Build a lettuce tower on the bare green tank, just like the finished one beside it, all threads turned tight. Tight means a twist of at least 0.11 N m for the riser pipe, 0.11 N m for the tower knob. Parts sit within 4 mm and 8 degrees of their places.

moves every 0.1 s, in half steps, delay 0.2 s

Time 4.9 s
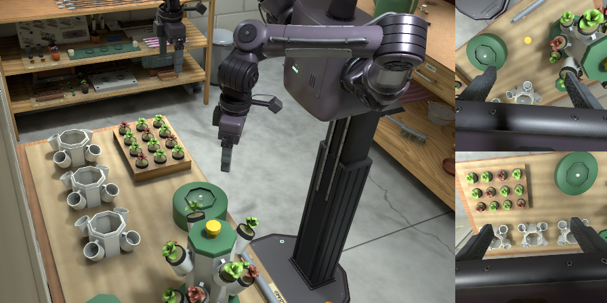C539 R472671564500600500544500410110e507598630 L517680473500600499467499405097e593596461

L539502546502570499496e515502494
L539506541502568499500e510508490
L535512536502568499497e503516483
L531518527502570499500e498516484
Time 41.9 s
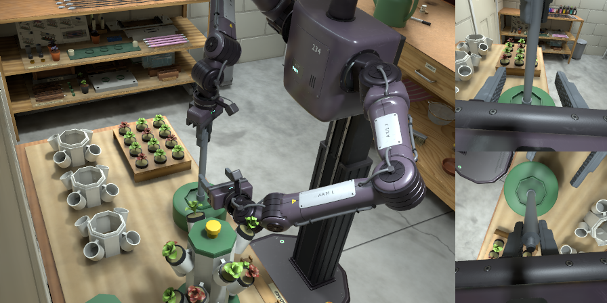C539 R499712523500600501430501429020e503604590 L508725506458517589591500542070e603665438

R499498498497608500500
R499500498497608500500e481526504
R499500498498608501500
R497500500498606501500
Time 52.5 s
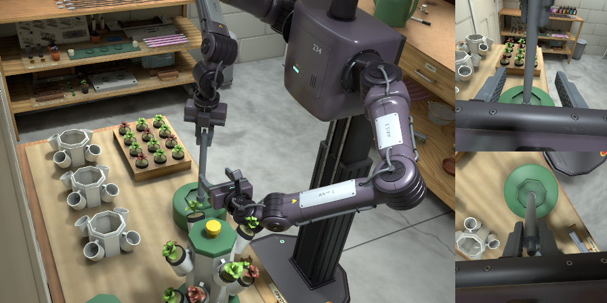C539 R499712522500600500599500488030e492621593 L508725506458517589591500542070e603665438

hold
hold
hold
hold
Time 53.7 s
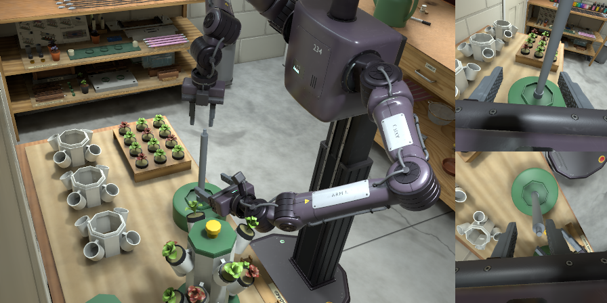C539 R495697530500600500600501501040e498606604 L502729498437527573574492567080e610664438

R454542577500462500500e490514551 L442522494494466485504
R459554570500462500500e489518540 L442522494494466487500
R463562565501462502504e480534538 L442522494494466487503
R464566564501462502500e471556542 L442522494495466486500
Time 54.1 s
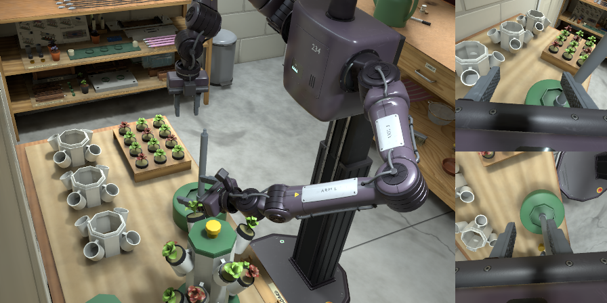C539 R484706547500600500595500530043e496608617 L489734497424538554554488584087e604667439

R462570564500462500500e471564545 L442522497495468486503
R460570565500462500500e476566546 L442524497492468486500
R462568564501462502503e482564544 L441522495492466486504
R463568563500462503500e487566541 L443522496495466486500
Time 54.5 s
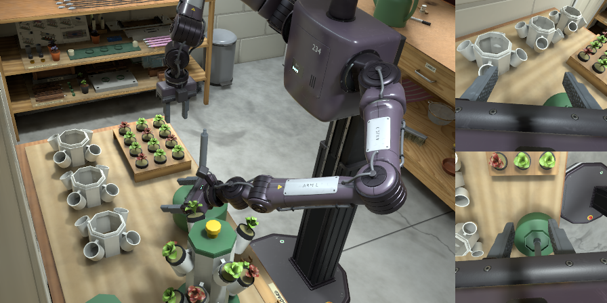C539 R475721561501600500582500557047e490621628 L475740495418548532530487595093e593672442

R465568561498462501500e493556539 L445522495495466486503
R465568561500462500500e497552534 L447522494495466486500
R463566563501462502503e498556528 L447522494494466487504
R462566561501462502500e501556533 L447522494494466487500
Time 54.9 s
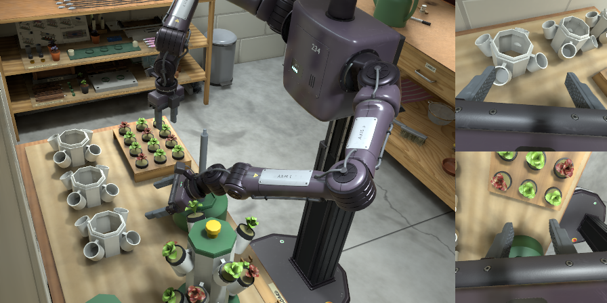C539 R467737574500600500563500578050e489634637 L462745494419557509503489599100e579676448

R464566560498464501500e502546520 L447522494495466486503
R471558552498468501500e504540519 L447522494495466486500
R479542539501476502500e501532509 L449520494495468486503
R491522521501486502500 L452518495495470486500
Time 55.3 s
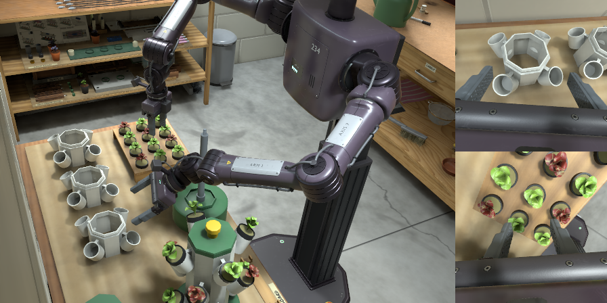C539 R458751587500600499540500592053e490644644 L449750493426565486476494597107e563680460

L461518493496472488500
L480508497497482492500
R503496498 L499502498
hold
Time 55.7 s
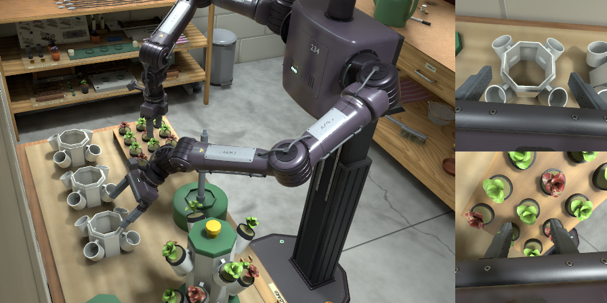C539 R457754590500600500534500594053e490646645 L440754492436571470458500591110e552684474

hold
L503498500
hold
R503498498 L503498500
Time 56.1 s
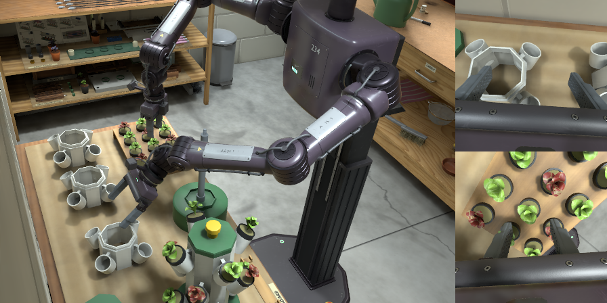C539 R457754590500600500534500594053e490646645 L441754492436571470457500590110e552684474

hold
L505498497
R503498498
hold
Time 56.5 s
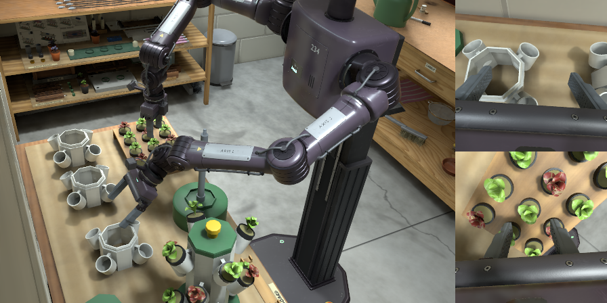C539 R457754590500600500534500594053e490646645 L441754492436571470458500591110e552684474

hold
L523496477500498500500
L545496453
L551496444501496502500
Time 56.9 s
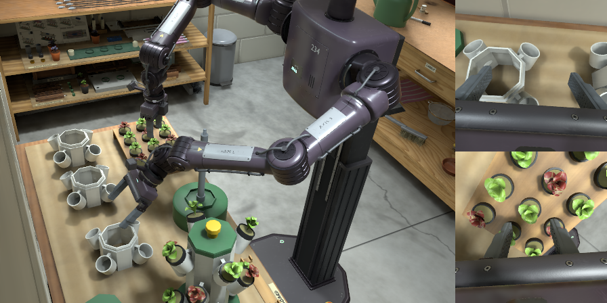C539 R457754590500600500534500594053e490646645 L442754490436571469457501590110e554684472

L543496450
L526498472500498500500
hold
L501498502
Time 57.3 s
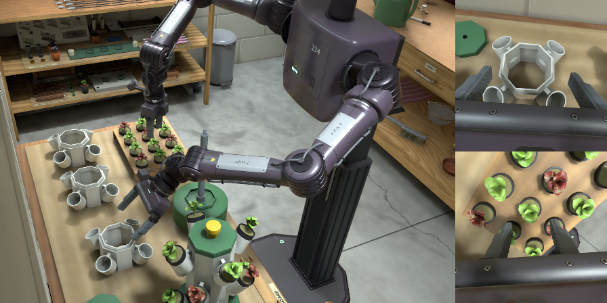C539 R457754589500600500534500594053e490646645 L451754480437571468455500589110e562683463

hold
hold
hold
L505496497
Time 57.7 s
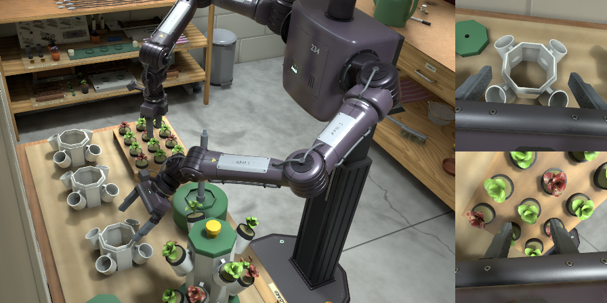C539 R457754590500600500534500594053e490646645 L451754480437571468455500589110e561683463

hold
L503498498
hold
hold
L495518493
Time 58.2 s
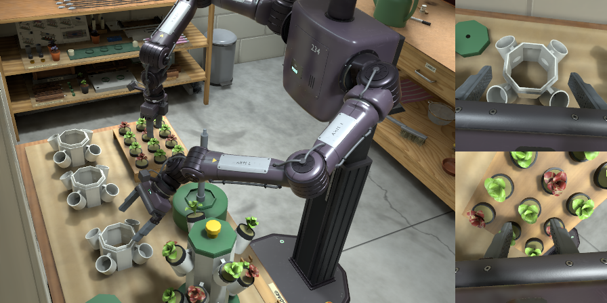C539 R457754590500600500534500594053e490646645 L451754480437571468455500589110e562683463

L486536490
L483544490
L483540490
L487534492
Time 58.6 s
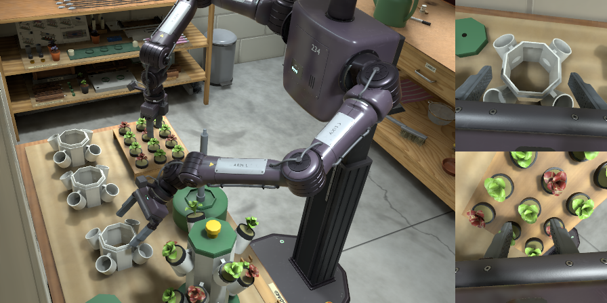C539 R457754590500600500534500594053e490646645 L448760478437571468455500589110e559684466

L487526492
L489522491
L490518492
L495510496
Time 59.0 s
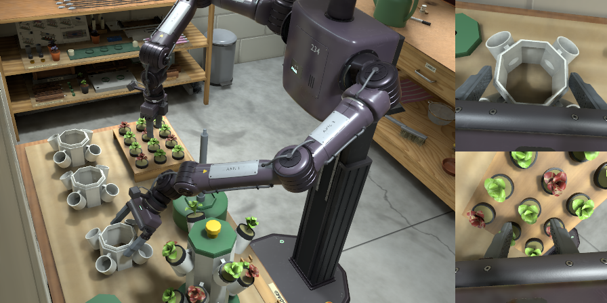C539 R457754590500600500534500594053e490646645 L444767476437571468455500589110e556686472

hold
hold
L504496499500500500460
L504496499500500500460
L503496498500500500460
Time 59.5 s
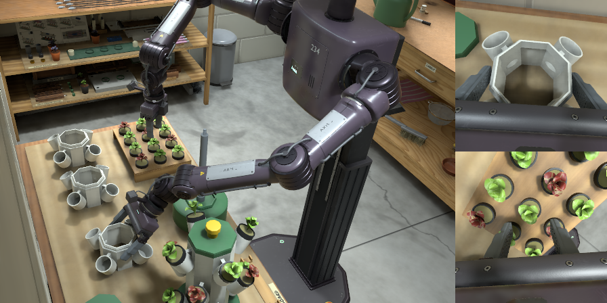C539 R457754590500600500534500594053e490646645 L443769476437571468455500589110e555687473

L503498498500500500460
L502498499498500501490
L503498500498500501490
L504498499500500500490
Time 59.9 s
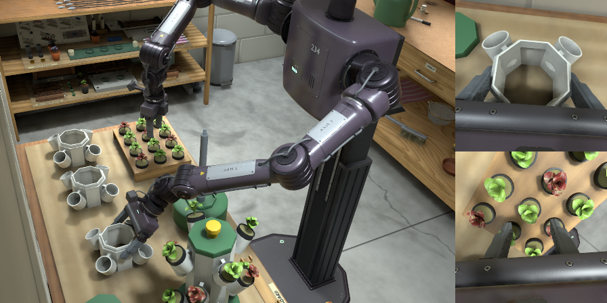C539 R457754590500600500534500594053e490646645 L443769476437571468455500589100e555687473

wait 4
L503498500
L503492500
L507464503500502500500
L512432506501504502500
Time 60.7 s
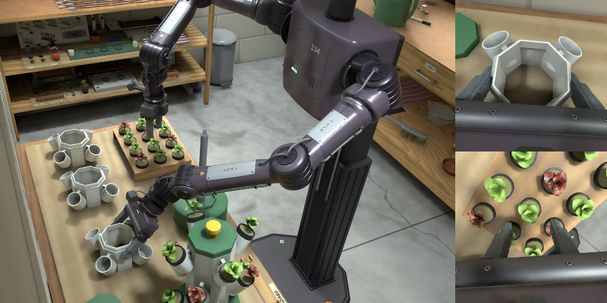C539 R457754590500600500534500594053e490646645 L443769476437571468455500589100e555687473

L524410517501510502500
L537404528500516500500
L541402534500520500500
L543404536500520500500
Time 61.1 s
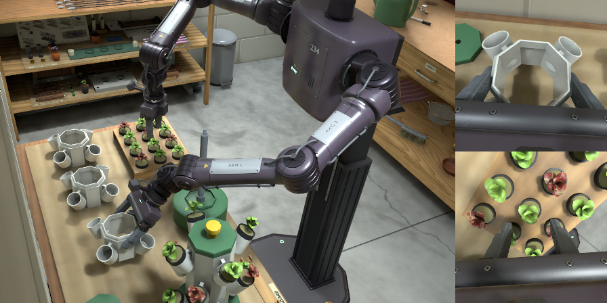C539 R457754590500600500534500594053e490646645 L446754479435571472460500592100e561681462

L543404536500520500500
L543404536500520500500
L544404538500520500500
L545404537500520500500e515464480
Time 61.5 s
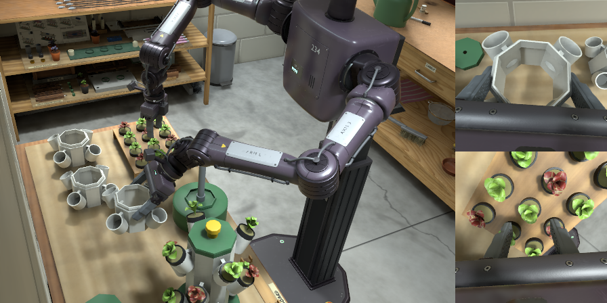C539 R457754590500600500534500594053e490646645 L456733487431570482475500597100e568674453

L545404537500520500500
L544404538500520500500
L544406538502520499500
L544404538502520499500
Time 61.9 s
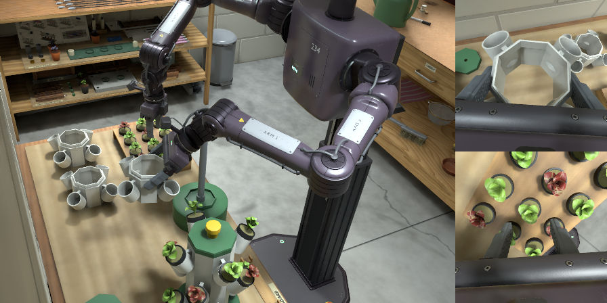C539 R457754590500600500534500594053e490646644 L465712495429570492490501599100e571667449

L545402537500520500500
L545404537500520500500e500442493
L548406540500520500500e506418491
L553410544500522500500e518410490
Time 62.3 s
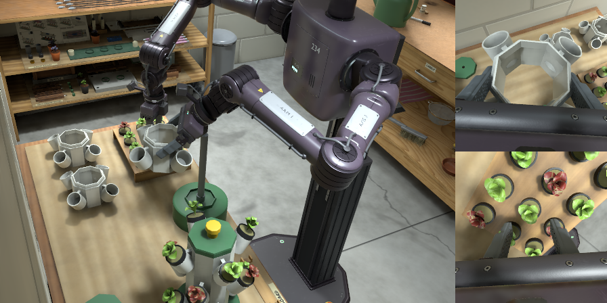C539 R457754590500600500534500594053e490646644 L474692503429570504505500600100e572657446

L565428550502524499500e526422492
L575454557502524499500e529444492
L576500559500522500500e524474493
L568544555500520500500
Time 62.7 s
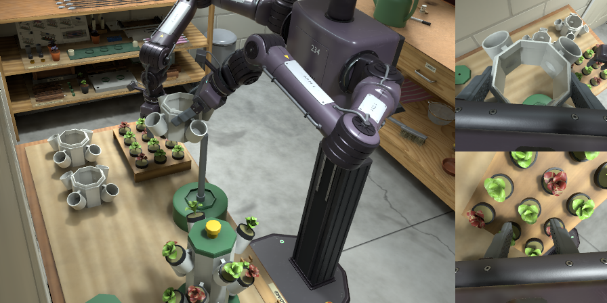C539 R457754590500600500534500594053e490646644 L486675513431570515522500598100e577640444

L544578535502512499500
L518596512502504499500e506568491
L506606501e511572495
L504608499
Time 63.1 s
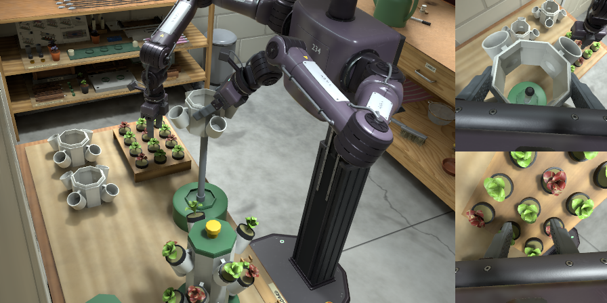C539 R457754590500600500534500594053e490646644 L498686523433571523533500594100e580647442

L504606499
L504604499
L504604499
L503606498
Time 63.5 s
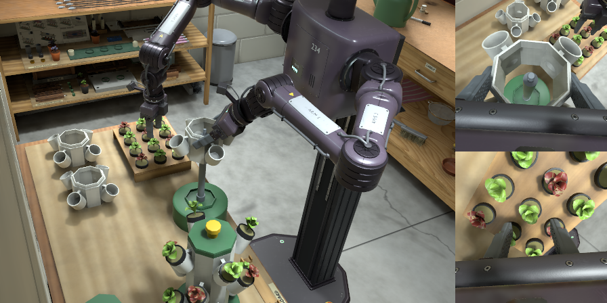C539 R457754589500600500534500594053e490646644 L498711523433571523533500594100e584662442

L500606497e515546507
L500604497e509540509
L502590499
R503498500 L503570500
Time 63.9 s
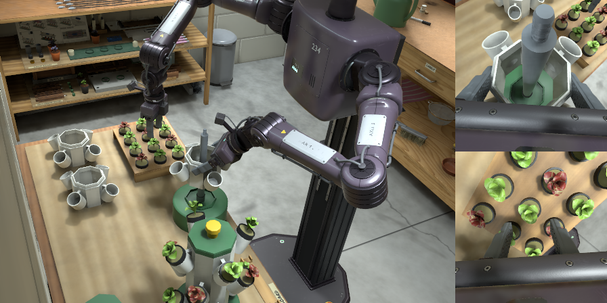C539 R457754590500600500534500594053e490646644 L498734523434571523533500594100e588672443

L503538500
hold
hold
hold
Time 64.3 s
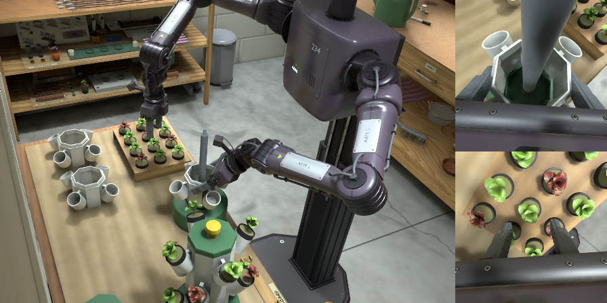C539 R457754590500600500534500594053e490646644 L498747523433571523533500594100e588677444

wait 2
L501498502
hold
L500498500
hold
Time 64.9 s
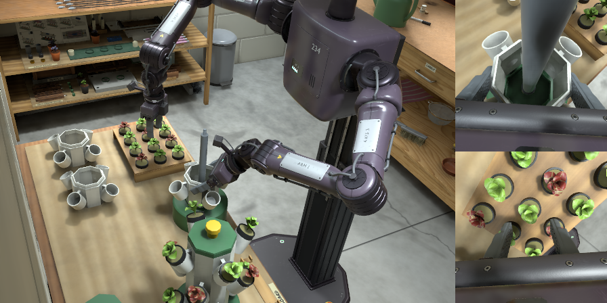C539 R457754590500600500534500594053e490646644 L498747523433571523533500594100e588677445

L503498500
hold
L504506499500502500500
L505514497
L503514498
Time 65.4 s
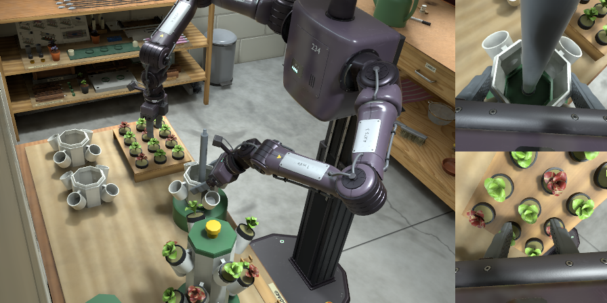C539 R457754590500600500534500594053e490646644 L498747523433571524533500594100e588677445

L503510498
L503508500
L503506500
L503504500
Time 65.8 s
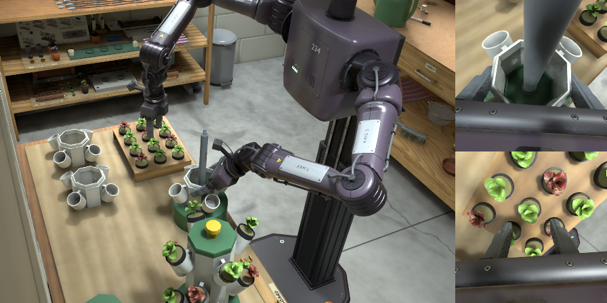C539 R457754590500600500534500594053e490646644 L498750522434571524534500594100e588678445

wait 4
L504500499
hold
hold
L504500499500500500510
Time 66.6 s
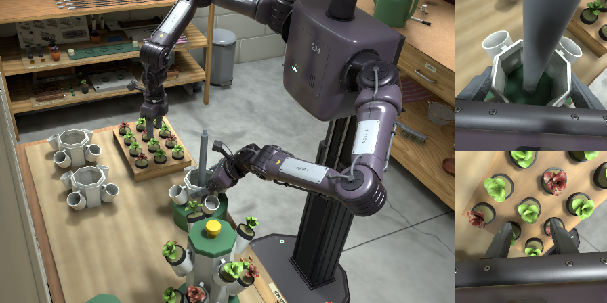C539 R457754590500600500534500594053e490646644 L498751523434571524534500594100e588678445

hold
hold
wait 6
R502520499 L517472496
R500544500 L531446488
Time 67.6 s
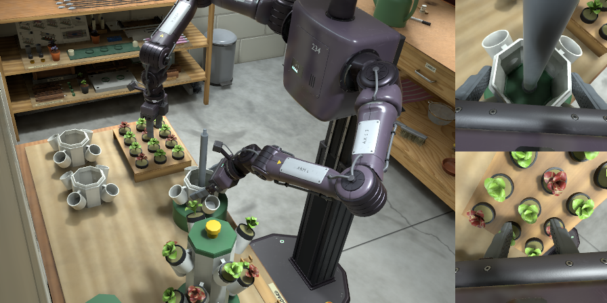C539 R457754590500600500534500594053e490646644 L498752522434571524534500594110e588678445

R500554500 L544438476499496496500
R499554498 L552440466500490490500
R500546497 L551460457502482482500
R502534499 L546484451501478477500
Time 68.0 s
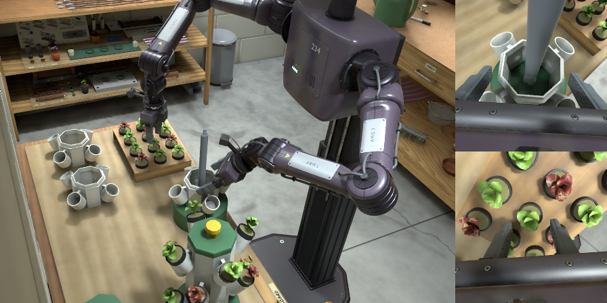C539 R456764589500600500534500594053e488651640 L506741519435572522532499595110e597671441

R500526500 L544494447502476474500
R501522502500500500495 L542496448500476473500
R503512500 L542498448500476473500e495474493
L543498450502476474500
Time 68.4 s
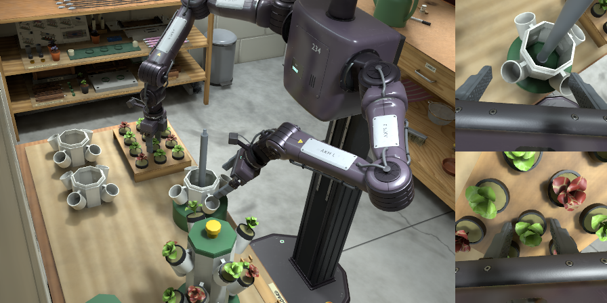C539 R456772589500600500534500594053e488655638 L515737508445582514515494599110e600665439

R503498500 L545496449502476474500
L546496451502476474500
R503498500500500500495 L544496452502476474500
L544496452500476473500
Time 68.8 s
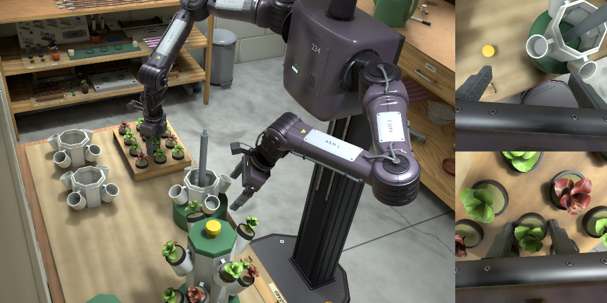C539 R456773589500600500534500594048e488655638 L524736497460591506496492600110e602660438

R502498499500500500495 L543494450499476474500
L544494452500476476500e503476498
R501498502498500501495 L545496453502478474500e505468497
L545494453502478474500e503468498
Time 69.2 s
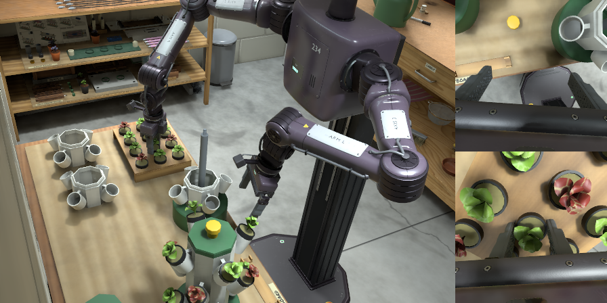C539 R456773589500600500534500594043e487655637 L534735486478598501476494597110e604656437

R503498500500500500504 L543494457501478477500e499468498
L537494462501480480500e500478497
L523496477501488487500e497490500
hold
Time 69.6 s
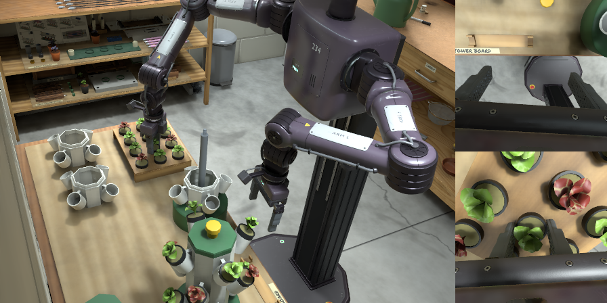C539 R456773589500600500534500594043e488655638 L543734476496600500459498591110e606650437

hold
hold
hold
hold
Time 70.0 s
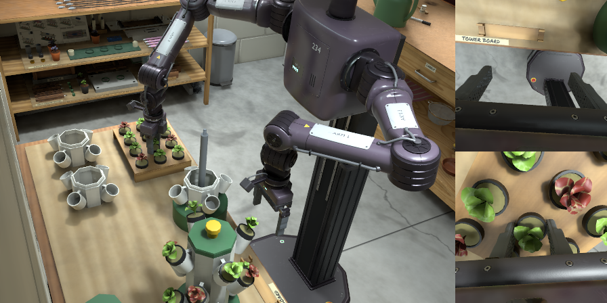C539 R456773589500600500534500594043e488655637 L545734474500600500456500590110e606650437

hold
L501498502
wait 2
R501494502
R501488502
R503476500
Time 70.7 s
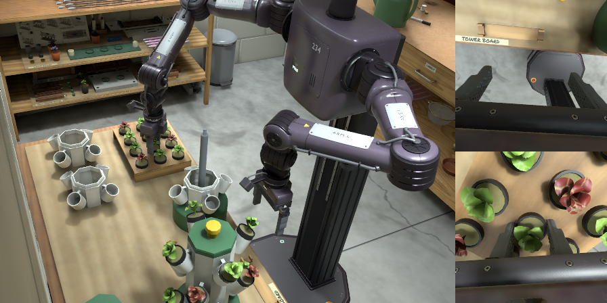C539 R456773589500600500534500594043e488655638 L545734474500600500456500590110e606650437

R503464500
R501444502
R503424500
R510414490496500498500
